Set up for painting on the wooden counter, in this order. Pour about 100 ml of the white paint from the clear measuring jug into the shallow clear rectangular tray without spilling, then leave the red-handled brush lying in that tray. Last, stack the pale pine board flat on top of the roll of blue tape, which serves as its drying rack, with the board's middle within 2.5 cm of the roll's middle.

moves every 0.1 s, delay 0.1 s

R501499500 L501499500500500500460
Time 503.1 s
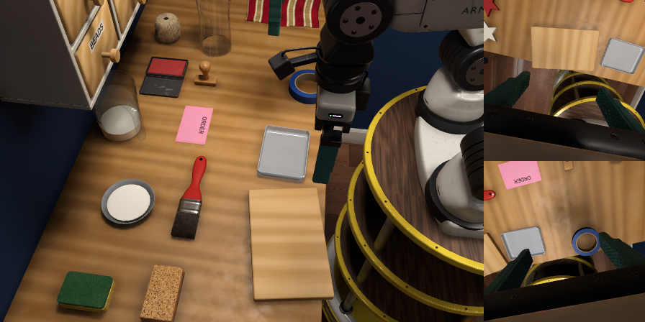C553 R518656468500600500514500599110e606582471 L531644364500600500514500599110e619579365

L497502503500501501460
L489507508501503503460
L480513515503505505500
L471519520504506507500
L465522523504507508500
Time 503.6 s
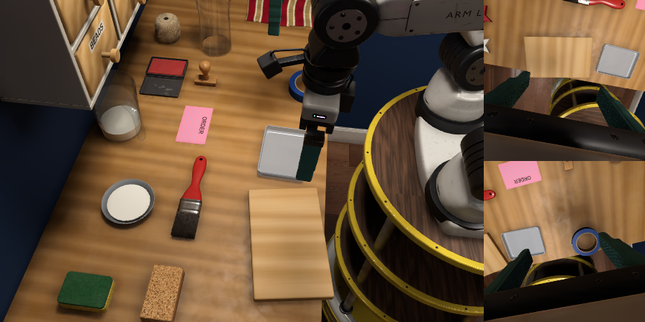C553 R518656468500600500514500599110e606582471 L522650370494600504521498598110e614579365

L462523526504508509500
L461524527504509509500
L462524527504509509460
L461523527505508510479
L461523526505508510500
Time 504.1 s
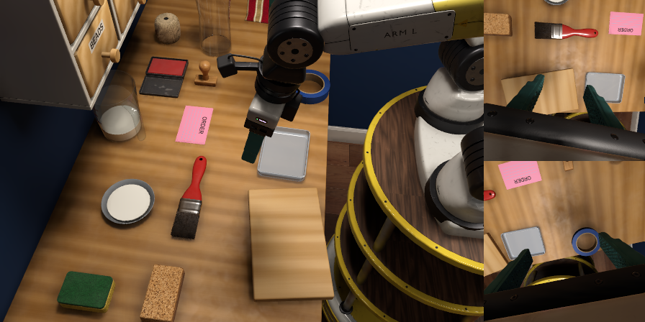C553 R518656468500600500514500599110e606582471 L500663384480597513536495593063e600581367

L461523526504509510500
L461523527504509510500
L461523527505508510500
L461524527505508510500
L462523526504509509500
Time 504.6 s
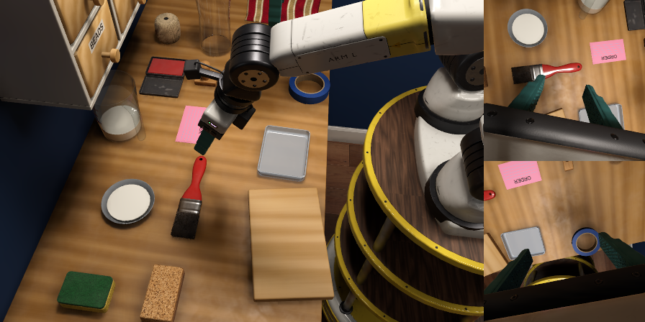C553 R518656468500600500514500599110e606582471 L478677399467591525552495585063e583586369

L462523526504509509500
L461523527505508510500
L461523527505508510500
L463522527504508509500
L465522526504507508500
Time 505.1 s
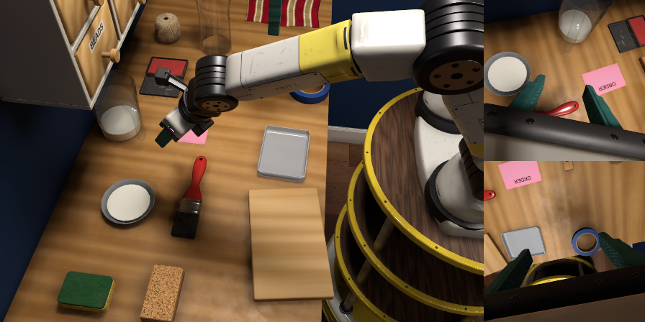C553 R518656468500600500514500599110e606582471 L457690414459583538565498576063e564598368

L468522525503505506500
L471521524502503504500
L477517521501502503500
L484513515
L492507509
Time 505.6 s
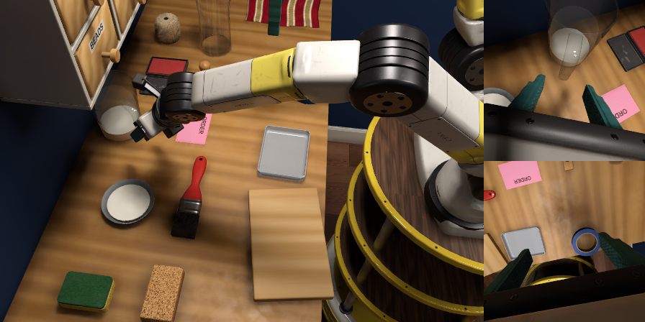C553 R518656468500600500514500599110e607582471 L443700425456579543570500572063e551609371

L498502504
hold
hold
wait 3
L502498499
hold
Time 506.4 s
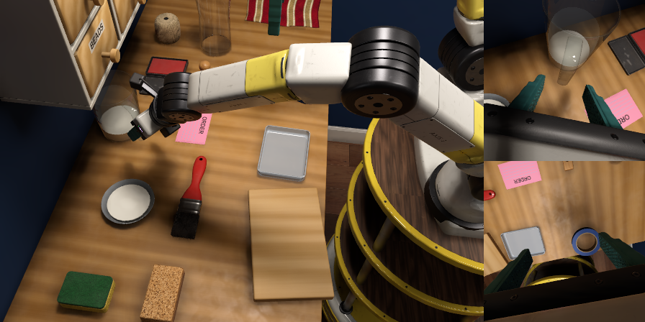C553 R518656468500600500514500599110e606582471 L442701426456579543570500572063e549611372

hold
L500500501
L497503504
L493507507500501500483
L490510510
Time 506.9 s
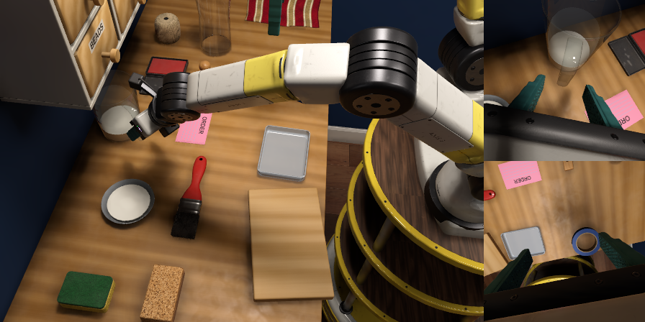C553 R518656468500600500514500599110e606582471 L440703428456579543570500571063e547613373

L488512513
L488512513
L489511511
L491509510
L493507508
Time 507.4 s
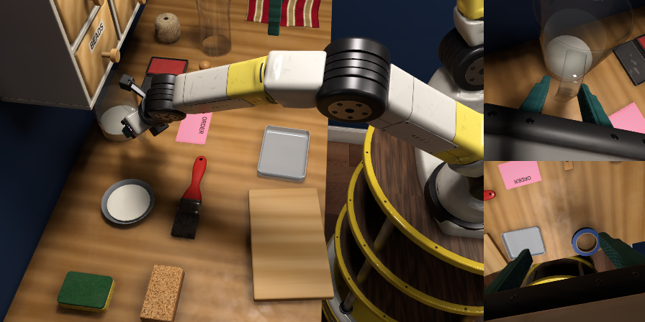C553 R518656468500600500514500599110e607582471 L433709434457579543570500571046e541621379

L497503504
L500500502
hold
L501499500500500500460
L501499499500500500460
L501499500500500500460
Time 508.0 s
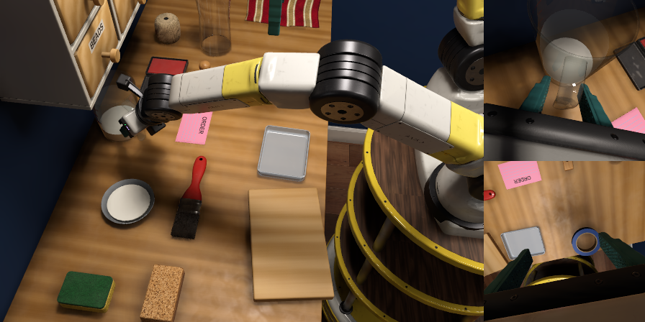C553 R518656468500600500514500599110e607582471 L432711435456579543570500571046e540622380

hold
L502499500500500501460
L502499499500500501478
L501499499500500500500
hold
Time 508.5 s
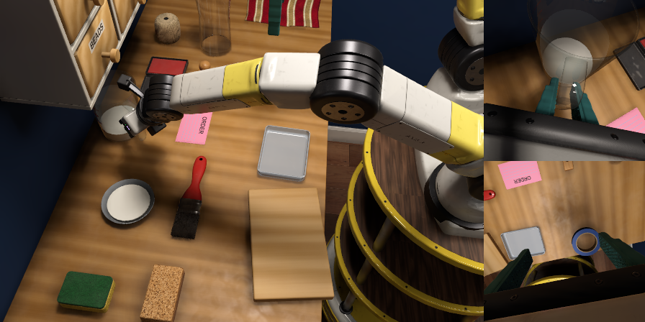C553 R518656468500600500514500599110e607582471 L432711435456579543570500571021e540622380

L501499500
hold
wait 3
L504489499
L508478498501500501500
L514466498
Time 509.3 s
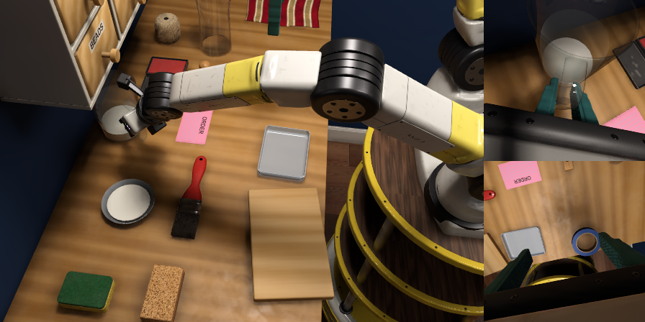C553 R518656468500600500514500599110e607582471 L434707435457579543570500571021e542619379

L522463496501499501500
L534469494500497499500
L546481493499495498500
L552489492498494498500
L555493491498494497500
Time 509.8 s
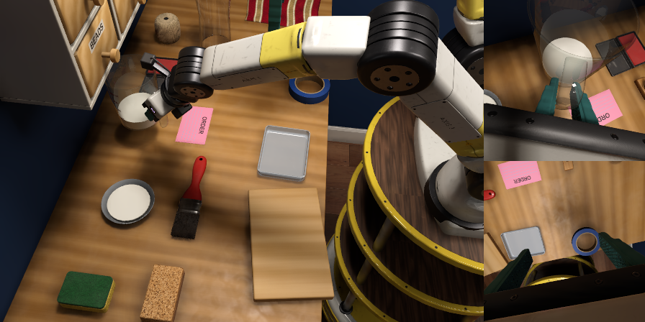C553 R518656468500600500514500599110e607582471 L454694432456581538565500576021e559600378

L556494491498494497500
R501500500 L556495491498494497500
L556495491498494497500
L556495491498494496500
L556494492498493496500
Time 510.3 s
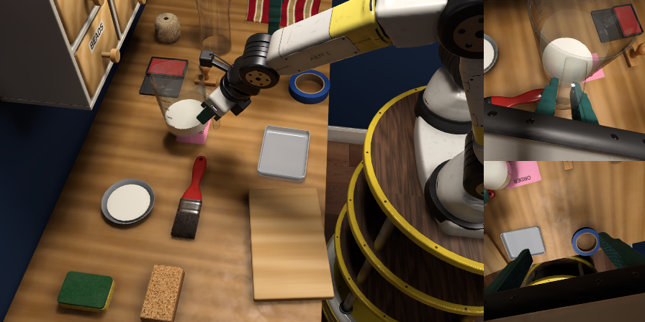C553 R518656469500600500514500599110e606582471 L484692427457586529555500583021e582586379

L556494492498493496500
L556494491497494495500
L556493491497494493500
L557492491496493491500
L557492490495493490500
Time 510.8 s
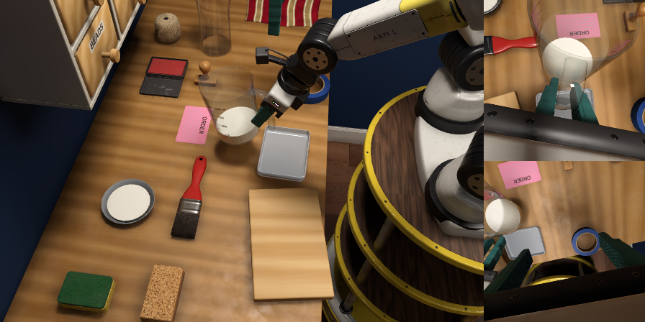C553 R518656469500600500514500599110e606582471 L514689422466592518544499590021e604579374

L557492490495493488500
L557491491495493486500
L557490491494493484500
L555490491494493484500
L546491493494494485500
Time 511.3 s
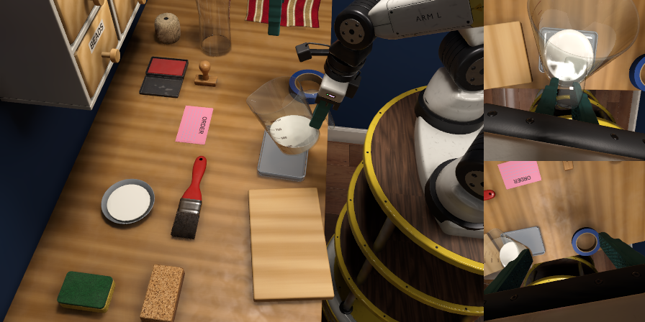C553 R518656469500600500514500599110e606582471 L545685416491600504531499595021e615578367

L536493495495496485500
L526495496495497485500
L519497497495498485500
L513498498496499486500
L510498498497499487500
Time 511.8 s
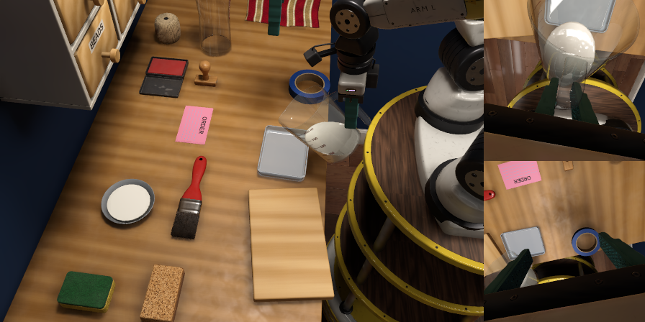C553 R518656469500600500514500599110e606582471 L559683414520598495525500597021e610578372

L508498499497499489500
L505498499498499493500
L503499499499500497500
hold
hold
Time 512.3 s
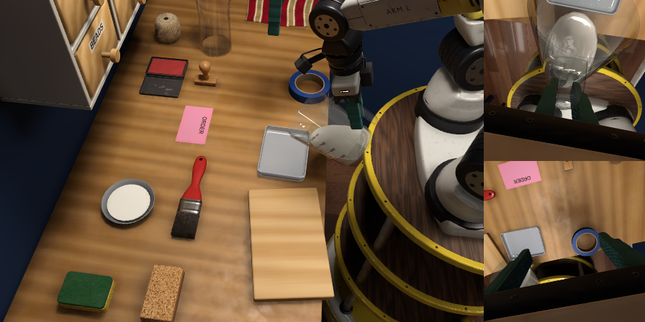C553 R518656469500600500514500599110e606582471 L561683414532594492525500597021e605579376

hold
L500498500
hold
hold
hold
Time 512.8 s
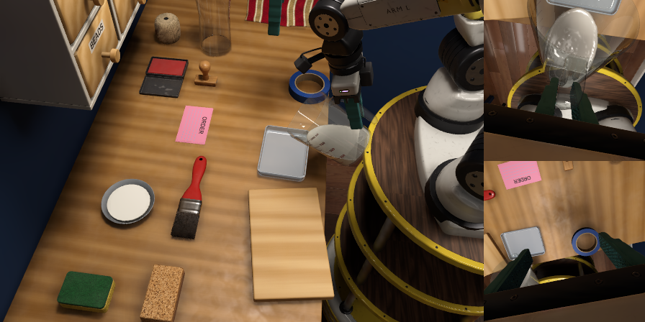C553 R518656469500600500514500599110e606582471 L561683414532594492525500597021e605579376

hold
hold
hold
hold
hold
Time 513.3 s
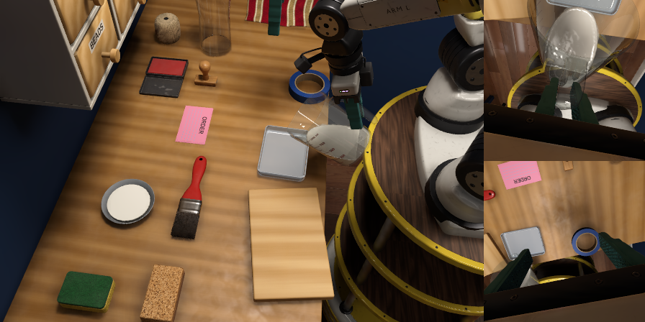C553 R518656469500600500514500599110e606582471 L561683414532594492525500597021e605579376

hold
hold
hold
hold
hold
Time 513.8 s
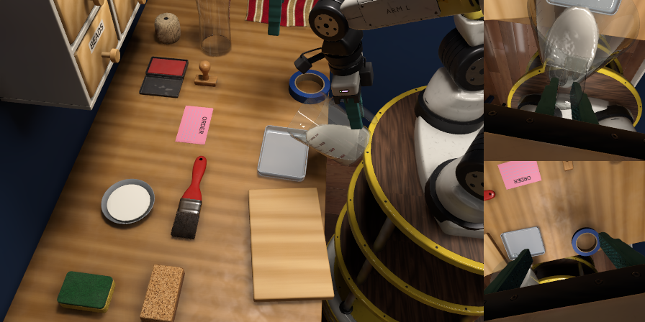C553 R518656469500600500514500599110e606582471 L561683414532594492525500597021e605579376

hold
hold
hold
hold
hold
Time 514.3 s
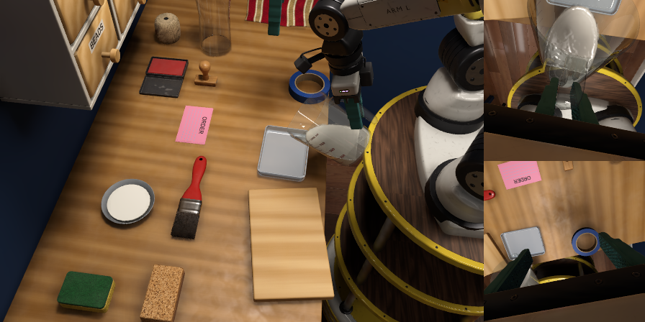C553 R518656469500600500514500599110e606582471 L561683414532594492525500597021e605579376

hold
hold
hold
hold
hold
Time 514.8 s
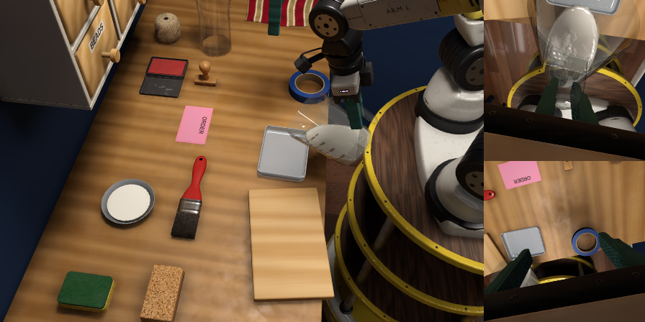C553 R518656469500600500514500599110e606582471 L561683414532594492525500597021e605579376

hold
hold
hold
hold
hold
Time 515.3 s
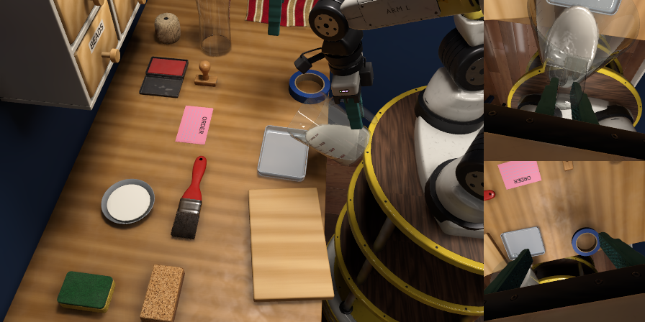C553 R518656469500600500514500599110e606582471 L561683414532594492525500597021e605579376

L501499500500500500500
L498498501499500496500
L495498501498500491500
L492499502497500488500
L490498502497500487500e466510527
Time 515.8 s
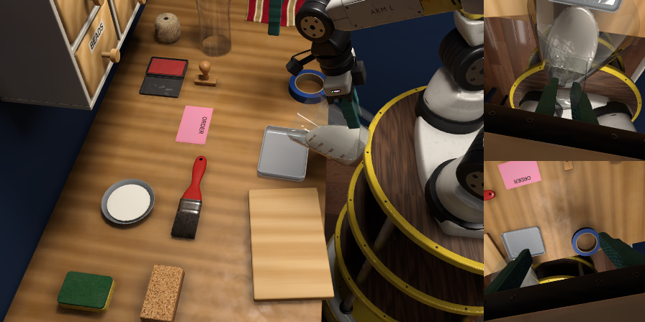C553 R518656469500600500514500599110e606582471 L558683415543590489525500597021e596581382

L490493503497500487500
L491488503497500489500
L492488502497500491500
L493491501498500492500
L495493501498500494500
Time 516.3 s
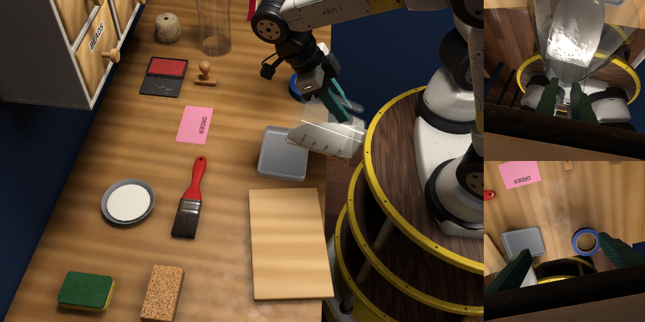C553 R518656469500600500514500599110e606582471 L553679416561578485525500597021e583586392

L497495500499500497500
L500497500500500499500
hold
hold
hold
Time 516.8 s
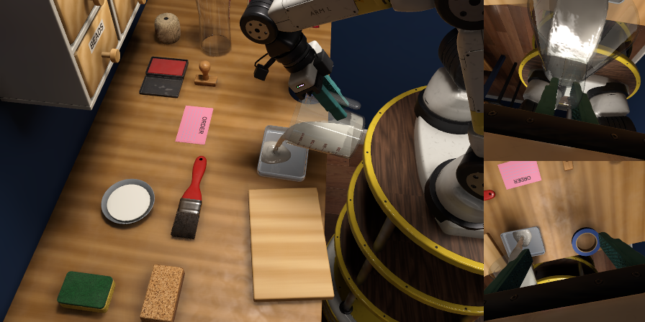C553 R518656469500600500514500599110e606582471 L552678416563576484525500597021e581587393

hold
hold
hold
hold
hold
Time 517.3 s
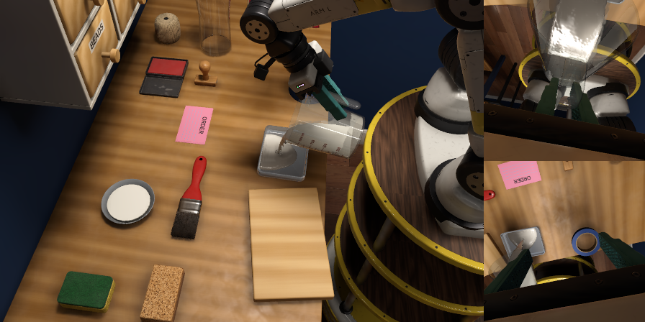C553 R518656469500600500514500599110e606582471 L552678416563576484525500597021e581587393

hold
hold
hold
hold
hold
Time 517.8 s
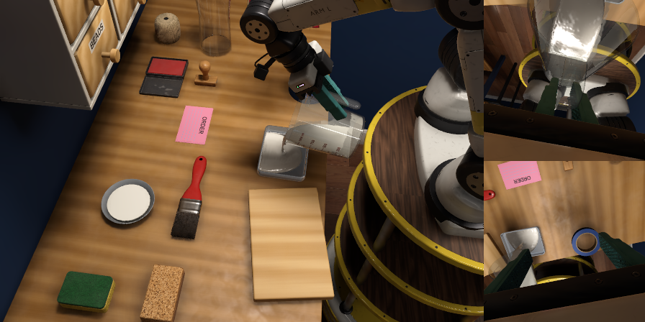C553 R518656469500600500514500599110e606582471 L552678416563576484525500597021e581587393

hold
hold
hold
hold
hold
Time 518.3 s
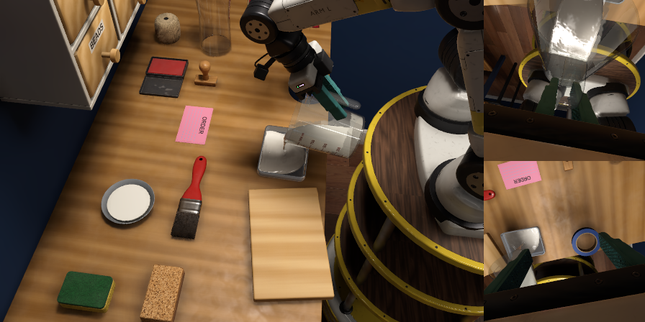C553 R518656469500600500514500599110e606582471 L552678416563576484525500597021e581587393

hold
hold
L501500499
L505504498501500504500
L510508497502500509500
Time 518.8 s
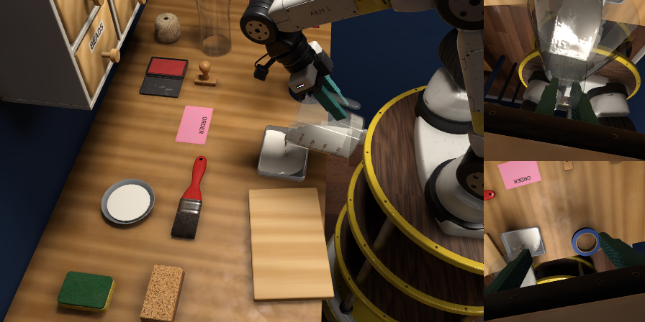C553 R518656469500600500514500599110e606582471 L553679416562577485524500597021e582587392

R502499499 L514510497503500514500
L515510496504500517500
L515506496505500518500
L513502497505500517500
L511500497504500515500
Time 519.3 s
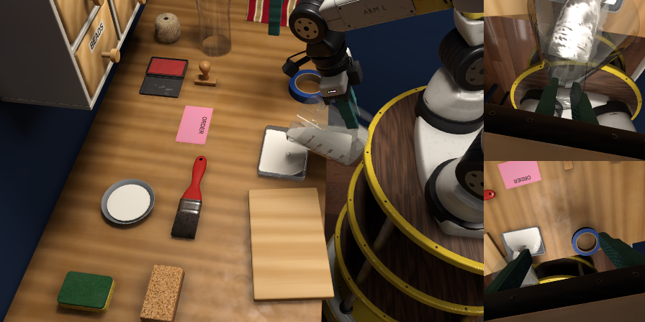C553 R518656468500600500514500599110e606582471 L560684414535593491524500597021e602579378

L508499498503500513500
L505499499502500508500
hold
hold
hold
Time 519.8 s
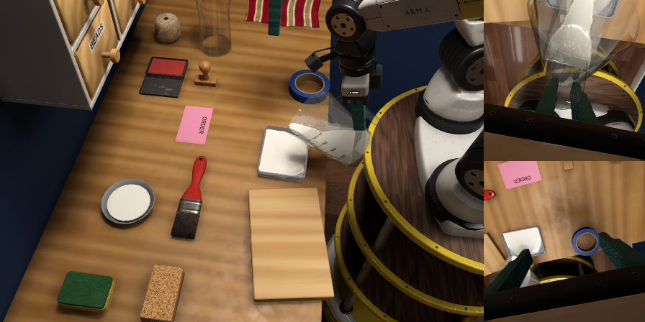C553 R518656468500600500514500599110e606582471 L562684414524597494524500597021e610578372

hold
hold
hold
hold
hold
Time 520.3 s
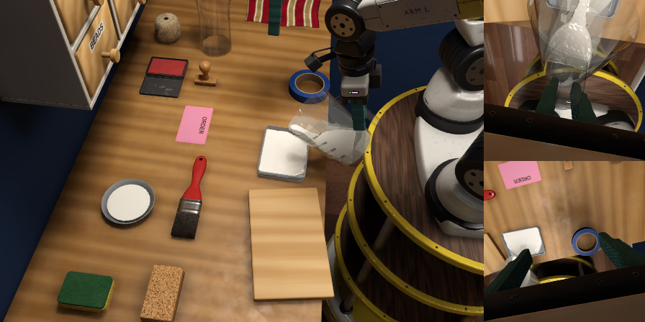C553 R518656468500600500514500599110e606582471 L562684414524597494524500597021e610578372

hold
hold
hold
hold
hold
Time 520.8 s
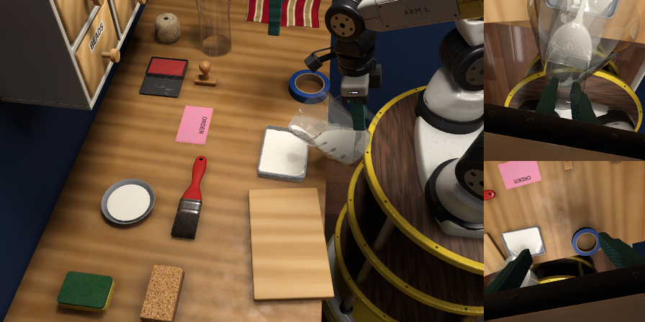C553 R518656468500600500514500599110e606582471 L562684414524597494524500597021e610578372

hold
hold
hold
hold
L499499500501500504500
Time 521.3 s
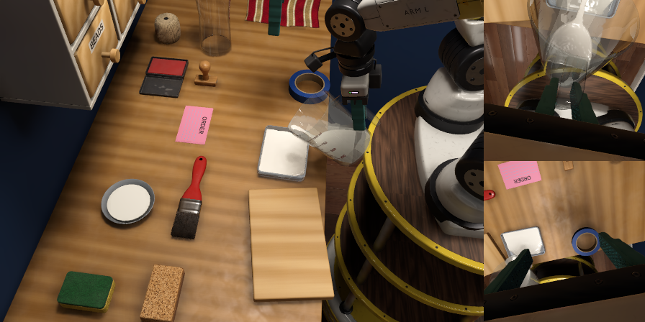C553 R518656468500600500514500599110e606582471 L562684414524597494524500597021e610578372

L496499501502501508500
L492499501503501511500
L489500502504501514500
L484501503505502516500
L478501504505503517500
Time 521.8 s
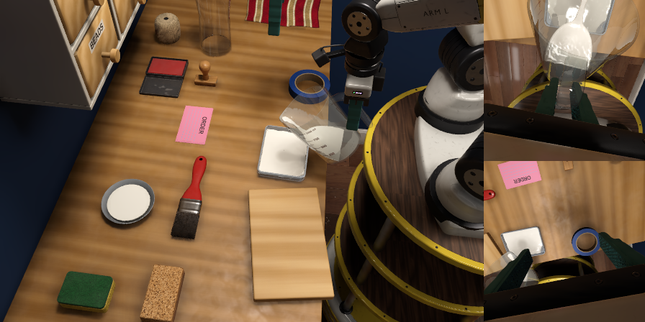C553 R518656468500600500514500599110e606582471 L556685415502600500527500596021e617578366

L466502505505504516500
L456504507506505516500
L450506508506506515500
L448506509505507515500
L446505509505507514500
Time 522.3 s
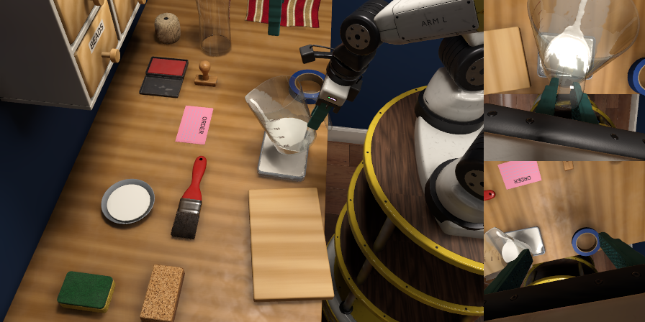C553 R518656468500600500514500599110e606582471 L532688419475596511537499593021e613578369

L446505509505507513500
L446504508505507512500
L446503508504506511500
L447503508504506509500
L448503508504506507500
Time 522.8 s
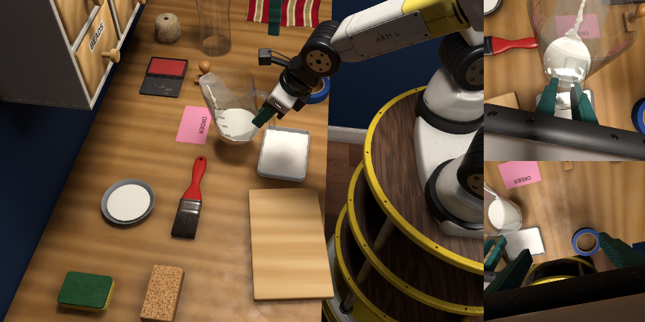C553 R518656468500600500514500599110e606582471 L503691424459588523549499587021e597581377

L448502507503506506500
L448502507502506505500
L448502508503506504500
L448502509503506504500
L448501508503506504500
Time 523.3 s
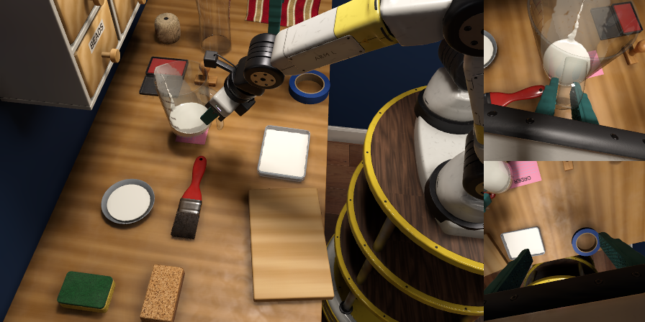C553 R518656468500600500514500599110e606582471 L474693428456584532559500581021e574590379

L449501509503506504500
L448502508503506504500
L449502509503506504500
L450504509503506504500
L454507508503505504500
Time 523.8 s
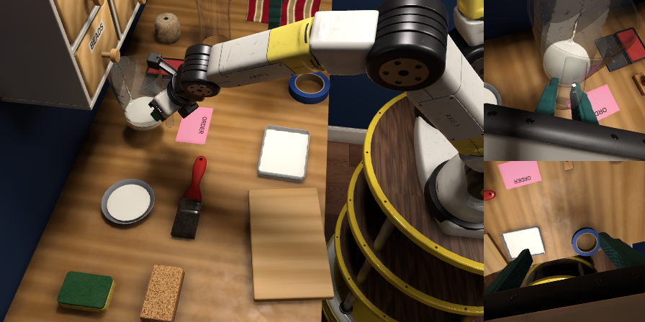C553 R518656468500600500514500599110e607582471 L446695433456580541568500573021e553606378

L464516506503503504500e469535504
L475523505
L485524504
L492520502501500501500
L498515501
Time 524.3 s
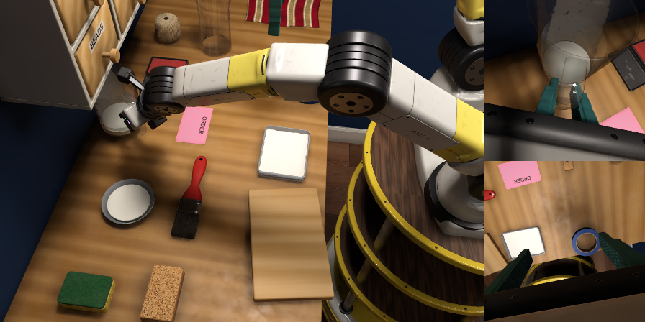C553 R518656468500600500514500599110e607582471 L433706435455578543570500572021e542618380

L500510500
L501505500
L501500500
hold
L502498500501501501500
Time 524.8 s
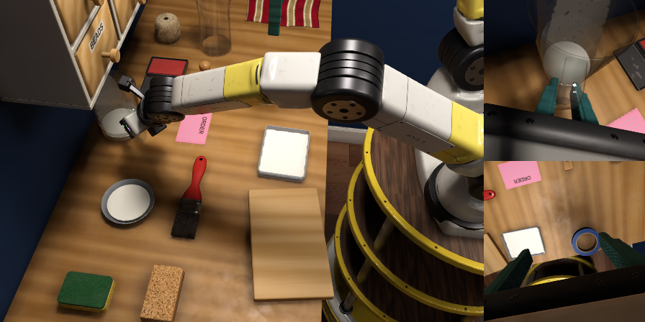C553 R518656468500600500514500599110e607582471 L433710435455578544570500571021e540622380

L501498500
L501498500501500501500
hold
hold
hold
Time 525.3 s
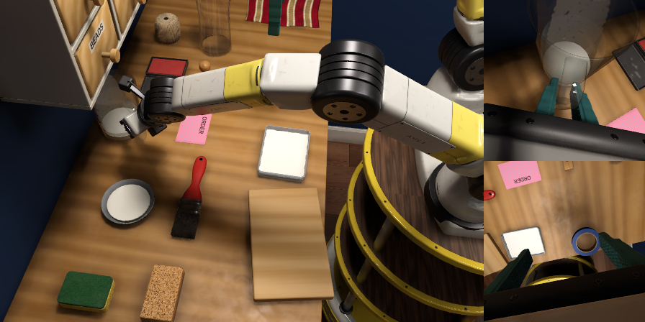C553 R518656468500600500514500599110e607582471 L433710435455578544570500571021e540622379

L501499500500500500540
L501499500500500500540
L501498500500500501540
L501498499500500501540
L501500499500500500519
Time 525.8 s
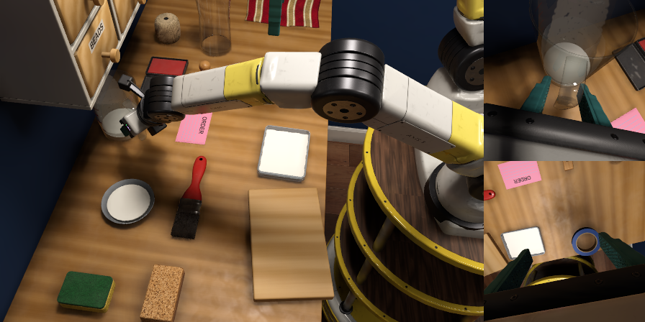C553 R518656468500600500514500599110e607582471 L433710435455578544570500571062e540621379

hold
hold
hold
hold
hold
